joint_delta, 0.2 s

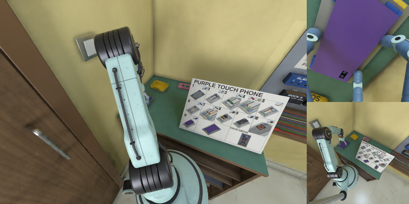R joints 88 32 100 15 49 -66, -5 -513 31, 0 0 -100, 84 -54 -1, 95, tips 0 -70 147, 42 24 146, -42 24 146. Torso joints 143. Base. Head -97 43. Camera -26 128 599, -9 -73 -68, -99 13 0

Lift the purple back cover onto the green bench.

R500500500500500500494t500505501i499499501m501499501 B500500500
